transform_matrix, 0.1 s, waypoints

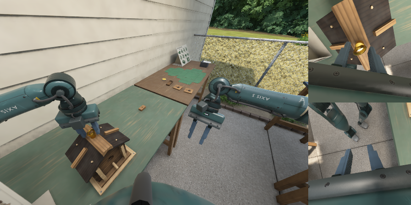R 333 -192 224, -38 33 -86, 65 76 0, 34. L 385 222 238, 1 0 -100, 23 -97 0, 40. Base. Head -5 38. Camera 115 -7 584, 78 -7 -62, -9 -100 0
right matrix: -0.652 0.655 -0.384 0.333 0.566 0.756 0.328 -0.192 0.505 -0.004 -0.863 0.224; gripper: 0.034
left matrix: 0.973 0.232 0.010 0.385 0.232 -0.973 0.004 0.222 0.011 -0.002 -1.000 0.238; gripper: 0.040
base: 0.000 0.000 0.000
head: -0.088 0.665

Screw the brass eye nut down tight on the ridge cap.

right matrix: -0.654 0.651 -0.385 0.333 0.561 0.759 0.331 -0.192 0.508 0.000 -0.861 0.224
left matrix: 0.852 0.524 0.007 0.385 0.524 -0.852 0.006 0.222 0.009 -0.001 -1.000 0.238; gripper: 0.041
